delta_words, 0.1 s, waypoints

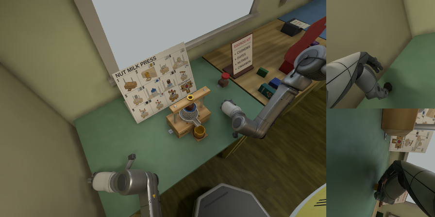R 343 771 525, 58 53 62, -73 0 68, 14, tips 15 28 134, 17 68 136, 7 48 68, -12 46 60. L -298 721 134, -24 96 14, 97 24 2, 59, tips 12 -13 134, 26 -88 136, 7 -89 136, -11 -43 71. Base. Camera 789, -6 83 56, 100 7 0

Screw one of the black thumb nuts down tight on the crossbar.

R down 3 tipleft 1 close 14t501515497i502485495m500500500r500500500 L right 0 close 1t500499500i500500500m500500500r500500500 B500500500
